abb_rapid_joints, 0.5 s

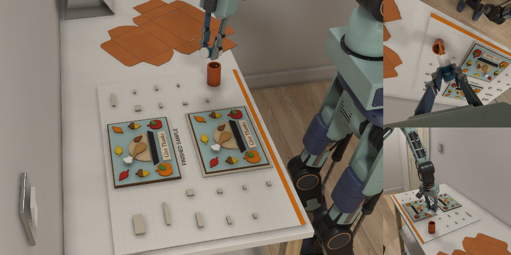R joints -4 45 -56 119 69 56 47, 403 -231 156, 20 16 -97, -61 79 0, 30. Torso joints 440. Base. Camera 711 1060 1018, -14 -74 -66, -98 20 -1
MoveAbsJ [-4.1,45.4,-56.1,119.0,69.3,55.8,46.9], vmax, fine, tool0;
g_MoveTo 29.5;
Set_torso [439.7];
Set_base [0.0,0.0,0.0];

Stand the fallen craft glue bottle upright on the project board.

MoveAbsJ [22.3,46.5,-44.2,121.9,84.5,73.5,22.9], vmax, fine, tool0;
g_MoveTo 24.2;
Set_base [-0.1,-0.1,0.0];
